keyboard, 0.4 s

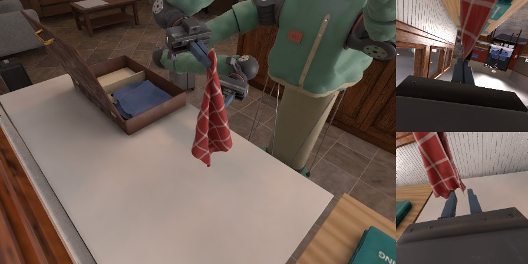R 66 462 637, -55 26 -79, -82 0 57, 27. L 29 262 544, 52 29 -80, 84 1 55, 2. Base. Camera 736, 1 67 74, 100 -1 0

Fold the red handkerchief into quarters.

R> a14 f7 s22 L> x1
